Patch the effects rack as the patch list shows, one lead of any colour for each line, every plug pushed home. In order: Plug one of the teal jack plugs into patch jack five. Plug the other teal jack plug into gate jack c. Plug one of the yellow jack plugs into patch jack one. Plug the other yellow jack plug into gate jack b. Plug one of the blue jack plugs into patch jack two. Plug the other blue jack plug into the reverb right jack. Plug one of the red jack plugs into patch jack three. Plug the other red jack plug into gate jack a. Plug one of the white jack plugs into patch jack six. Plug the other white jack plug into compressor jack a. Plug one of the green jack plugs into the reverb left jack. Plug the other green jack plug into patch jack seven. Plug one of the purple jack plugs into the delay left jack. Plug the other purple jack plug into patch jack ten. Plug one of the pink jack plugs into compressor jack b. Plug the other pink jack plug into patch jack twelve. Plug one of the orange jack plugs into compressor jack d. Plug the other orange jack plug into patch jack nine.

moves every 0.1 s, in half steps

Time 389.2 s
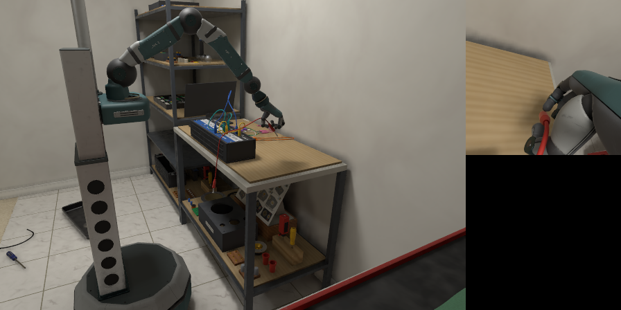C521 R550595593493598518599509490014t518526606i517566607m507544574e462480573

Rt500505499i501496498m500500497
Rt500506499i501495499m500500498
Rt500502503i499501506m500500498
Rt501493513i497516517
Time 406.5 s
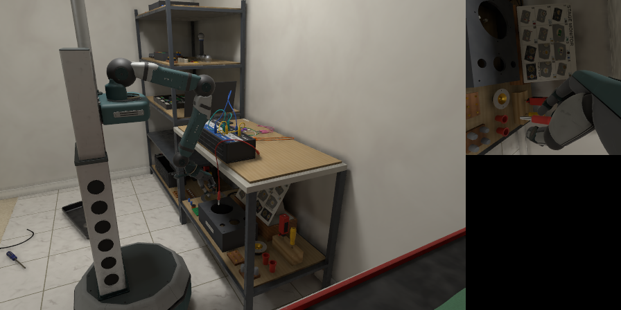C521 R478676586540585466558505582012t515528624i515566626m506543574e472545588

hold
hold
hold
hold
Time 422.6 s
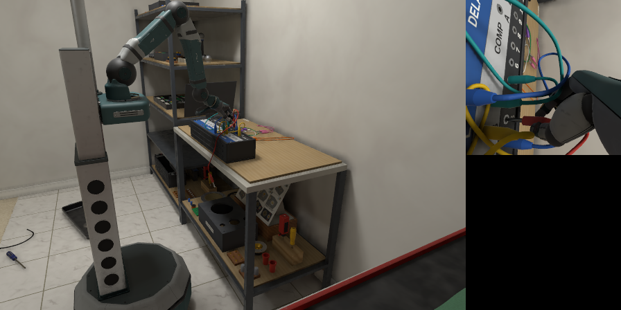C521 R505596631563577487533489594001t513535624i516557625m507545563e446471597

hold
hold
hold
R498500498
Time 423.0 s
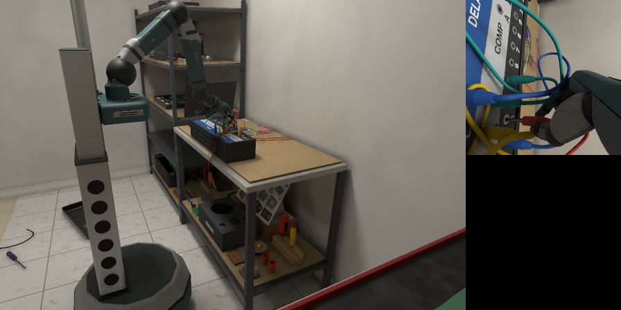C521 R504596631562577487533489594001t513535624i516557625m507545563e446471597

R500492498
R502492498
R504494501
R502502500
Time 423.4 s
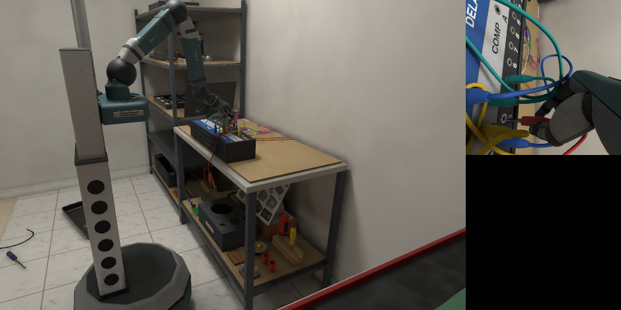C521 R505595631562577487533490594001t514535624i516557625m507545563e445470596

R502508500
R500514500
R500514500
R498514498
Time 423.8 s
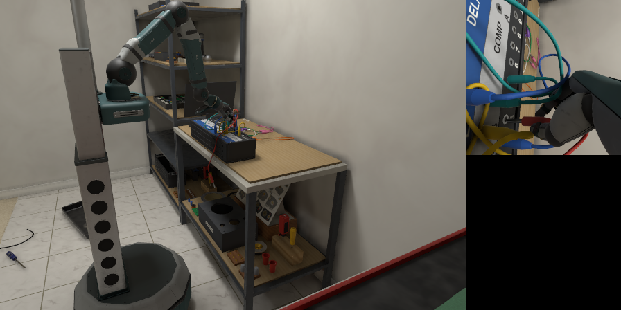C521 R505596631562577487533489594001t513535624i516557625m507545563e446471597

hold
hold
hold
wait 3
R500500498
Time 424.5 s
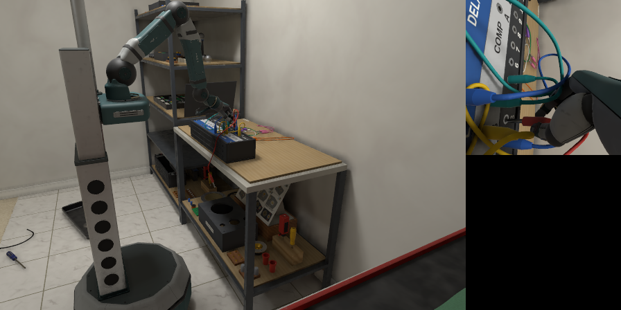C521 R505596631563577487533489594001t512535624i516557625m507545563e446471597

R498492498
R494490499
R490494500500498500500
R492502500
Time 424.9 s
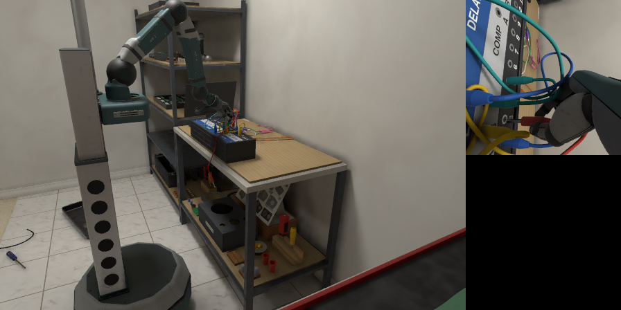C521 R503595631562577487533490594001t514535624i516557625m507545563e444470596

R496510501
R500514500
R500516500
hold
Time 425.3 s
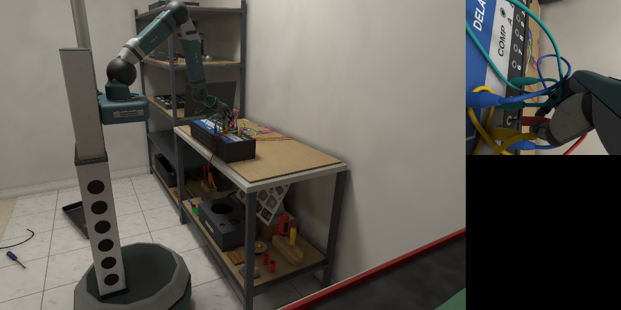C521 R503597631562577487533489594001t514535624i516557625m507545563e445471597

R498506500
hold
hold
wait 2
R500506498t504525490i504475488
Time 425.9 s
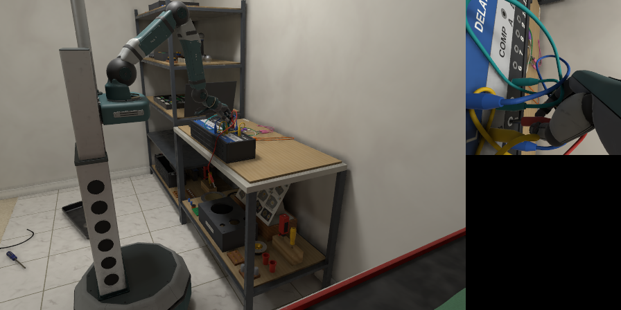C521 R503597631562578487533489594001t514535624i516557625m507545563e446472597

R500508498t504527489i505473487
R502510498
R503512497
R503516497
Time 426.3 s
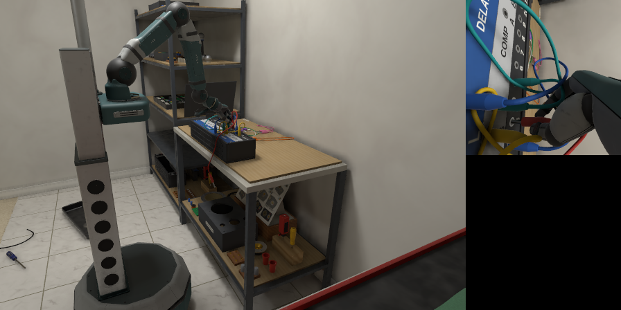C521 R503598631562578487533489594001t513535624i516557625m507545563e446473598

R501518496
R501516496
hold
hold
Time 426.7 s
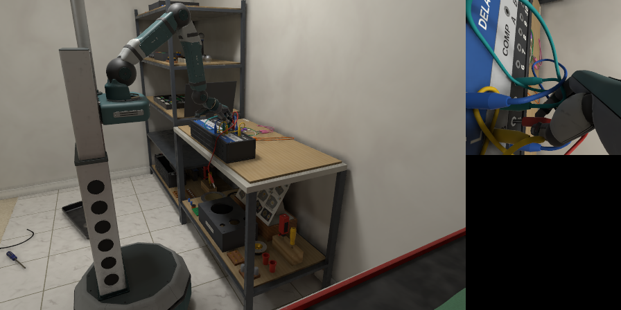C521 R504599631562577487533489594001t512535624i516557625m507545563e447473598

hold
hold
hold
hold
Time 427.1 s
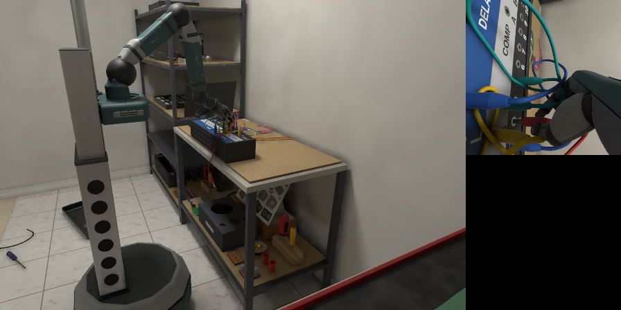C521 R504599631562577487533489594001t512535624i516557625m507545563e447473598

hold
R499516496t508538480i508462477
R499518496t509542476i509459473
R501520496i510458472
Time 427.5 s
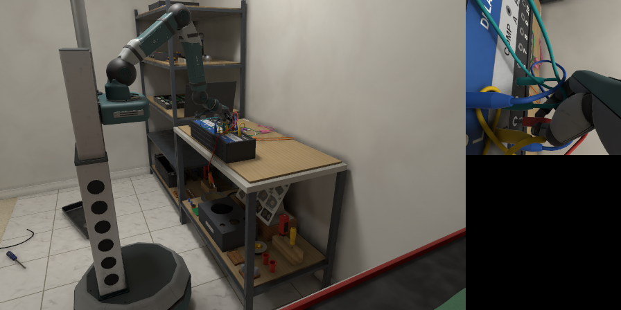C521 R504600631562577487533489594000t511535623i516556625m507545563e447474598

R501520496t510543475
R499518494498500500500
R498516491
R495516493
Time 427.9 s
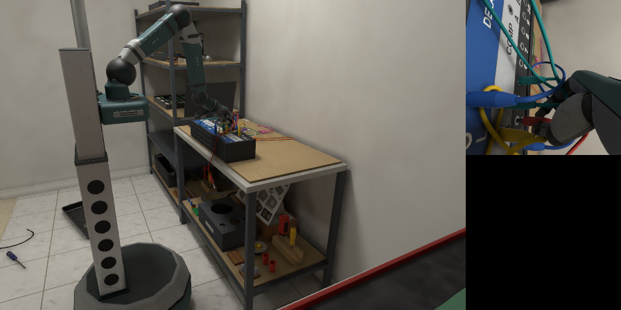C521 R504600631562577487533489594000t511536623i516557625m507545563e448475598

R493516496
R494516499498498500500
R496516501
R499514504
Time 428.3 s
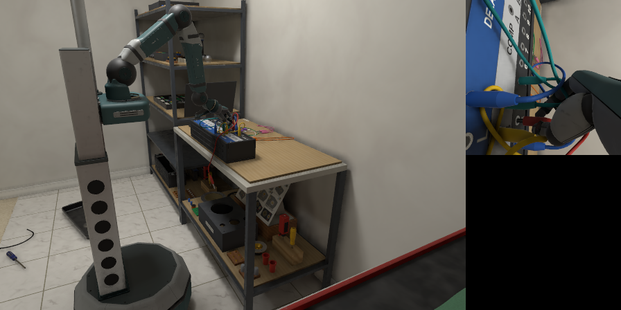C521 R503600631562577487533489594000t511537623i516557625m507545563e448475599

R501514504
R504514501
R504514499
R503514497
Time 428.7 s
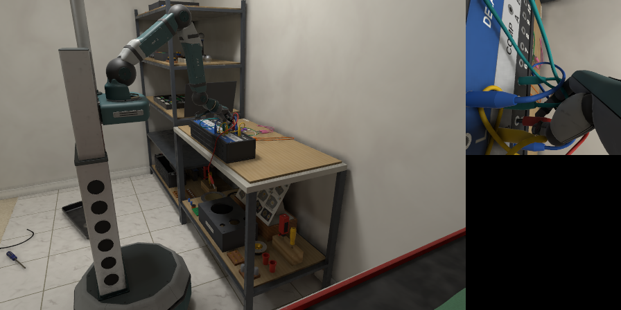C521 R504600631562577487533489594000t511536623i516557625m507545563e448475598

R501514494
R498516498
hold
hold
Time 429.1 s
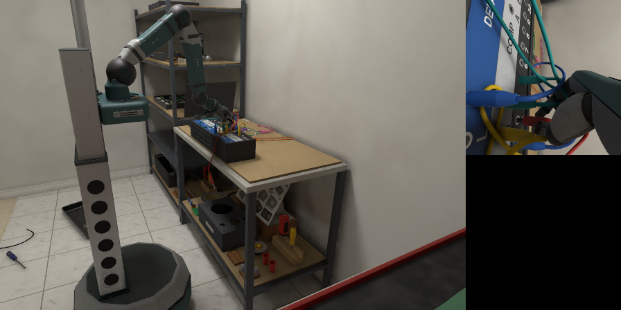C521 R504600631562577487533489594000t511537623i516557625m507545563e448475598

R500514500
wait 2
R500508500t509540478i509458474
R500500500t509538480i509460476
R500500500498498500500t507529487i506469484m500500502
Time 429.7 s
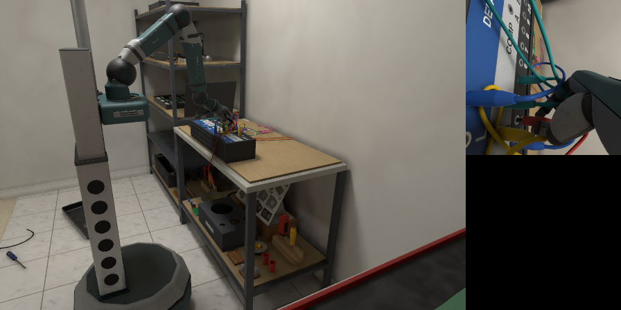C521 R504600631562577487533489594000t512536624i516557626m507545563e448474598

Rt504511496i502488495m500498504
Rt503497500i500504499m500499509
Rt502496501i499506500m500499506
Rt502495501i499506500m499500505
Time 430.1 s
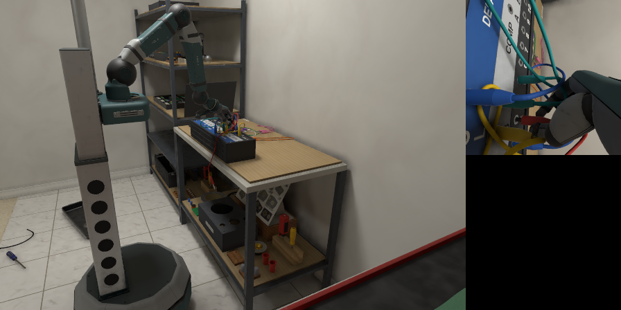C521 R504600631562577487533490594003t514534624i516560625m507543570e447474598

Rm499500503
Rt502496500
R498502500i500503500m500500502
R498486500t502496500
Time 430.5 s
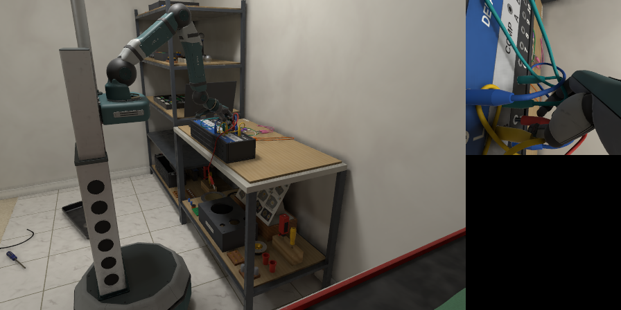C521 R504600631562577487533490594006t515532624i515563625m506543573e447474598

R500470500498500500500i500502500
R502460498495498503500t500495501
R503462497492498507500t499497501i499500501
R505476497t499501500i500499500
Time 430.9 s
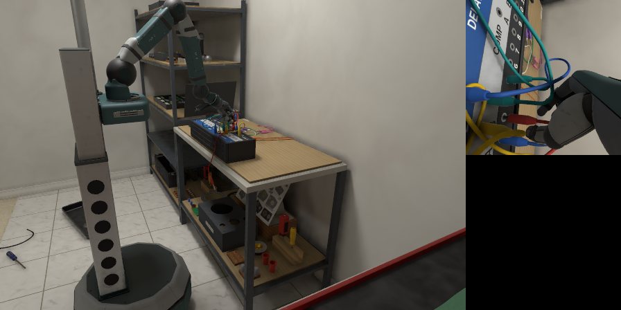C521 R504594631561578485532493594011t516529624i515565625m506543574e443468595

Rt499503500i500498500
hold
R500500500500500500500t499505500i500495500
Rt499505500
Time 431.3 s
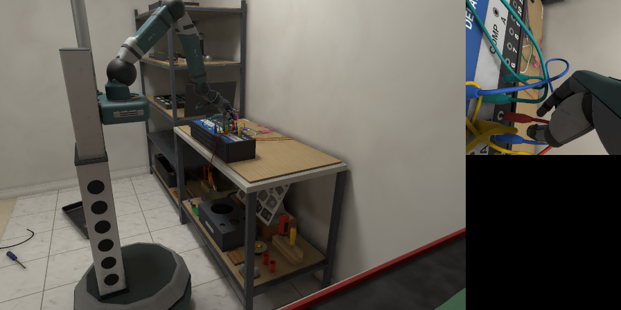C521 R504592630560579484532495594008t516531625i515563625m506543574e442467594

Rt500505500i501495500
Rt500505500i501494500
Rt500505500
Rt500505500i500495500
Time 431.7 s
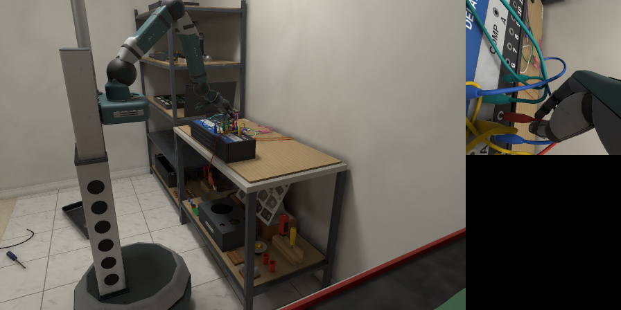C521 R504592630560579484532495594000t515537625i516556626m506543574e442467594

R500502500t500505500i501494500
R500508498t500507500i501493499
R502514498t500508499i501492498
R502518498t501509497i501490497
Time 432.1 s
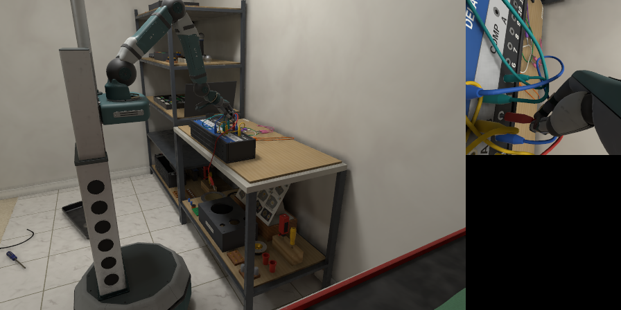C521 R504592630560578484532494594000t514539626i516555627m506543574e442467594

R503522497t503522490i505476490m500500498
R503526497t505534482i508464481m500500497
R503528495500502502500t505534483i507465481m500500497
R503530495t504530485i507468483m500500497
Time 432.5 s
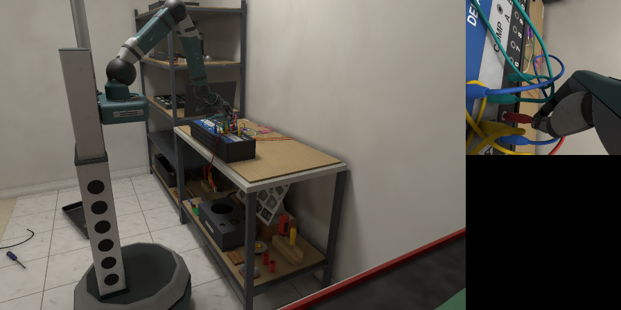C521 R505594630560578484532494594000t515543624i516552626m506544572e444469595

R501530494i507467482m500500497
R499530496t504530484m500500497
R501534496t504531484i507465481m500500497
R501532494i507466481m500500497
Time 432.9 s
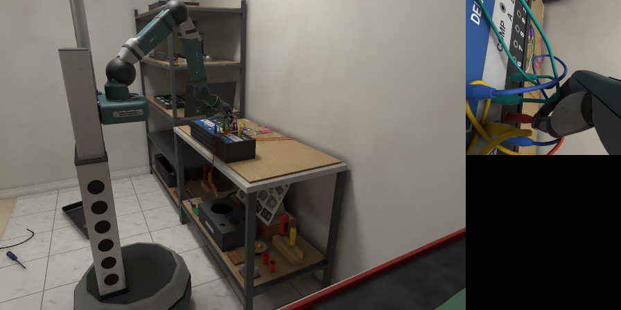C521 R505596630561578485533493594000t515543624i516552626m506544568e446471596

Rt504526488i506470485m500500497
Rt503522491i505475489m500501498
Rt503517494i504480492
Rt502512496i503485495m500500501
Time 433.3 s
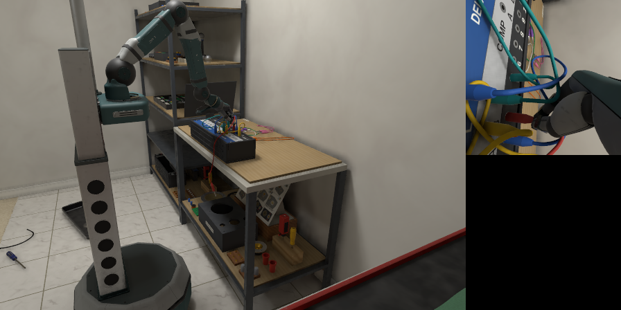C521 R505596630561578485533493594000t514543624i516553626m506544565e446471596

Rt502507498i502490497m500499503
hold
R501528494t502507498m500500503
R502514498497500503500
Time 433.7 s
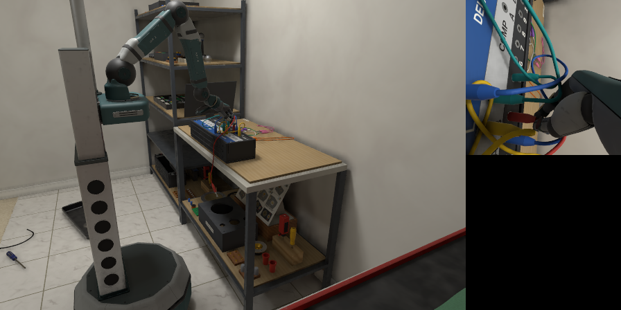C521 R505597630561578484533493594000t511542624i516556627m506543568e446471596

R502500500t505509497i502485495m500500502
R502496500t505504498i501490497m500500502
Rt504496500i499500499m500500504
R500500498t504491500i499508499m500500504
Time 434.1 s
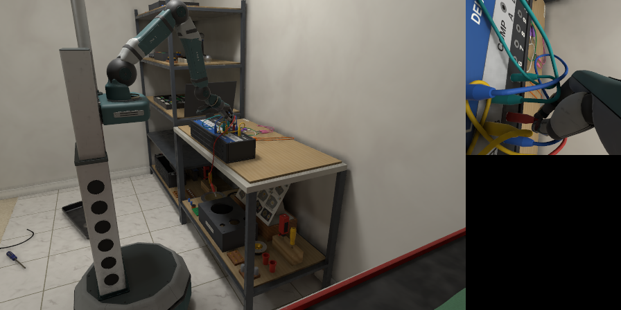C521 R505597631560579484533494594000t512539624i516554626m506544571e445470596

Rt503491500i499511500m500500504
Rt502491500i499510498m500500503
Rt500496500i499506499
Rt500499500
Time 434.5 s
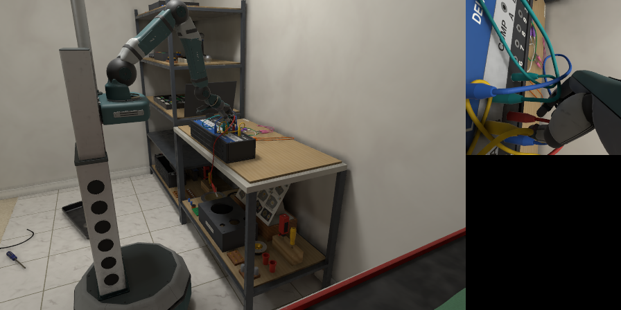C521 R505597630560579484533495594008t515530624i515563625m506544575e445470596

Rt500501500
Rm500500499
hold
hold
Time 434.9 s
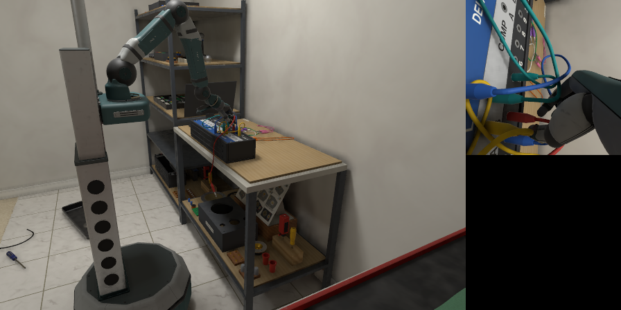C521 R505597630560579484533495594008t515531624i515564625m506544575e445470596

Ri500499501
hold
hold
hold
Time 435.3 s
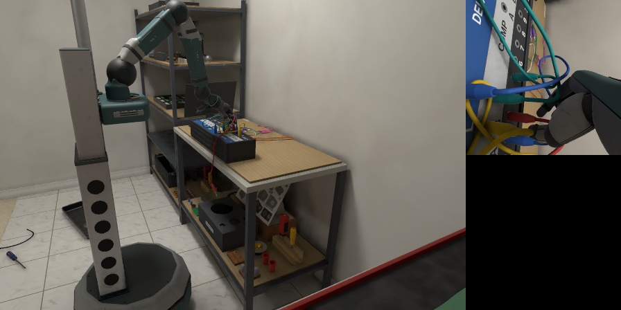C521 R505597630560579484533495594008t515531624i515563626m506544574e445470596

hold
hold
R491472502500498500500
R483442503
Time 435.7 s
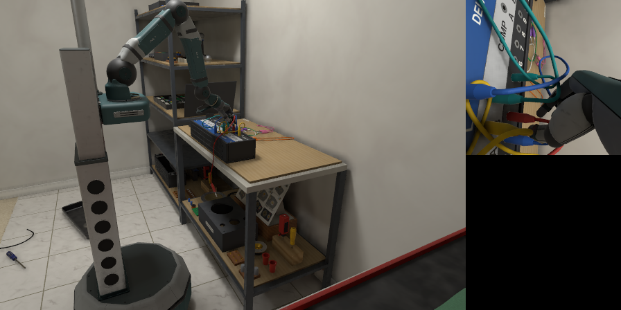C521 R505597630560579484533495594008t515531624i515563626m506544574e444469595

R474418498500496500500
R465414492498498502500t500497500i500503500
R449426479494498507500
R431442467491498514500
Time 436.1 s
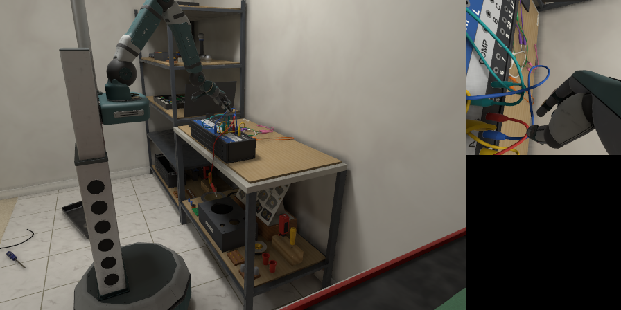C521 R499580630559579485531495595009t515530624i515564626m506544574e430456587

R417466458485498521500
R412490454482496527500
R421530457480498528500
R434566463480498526500
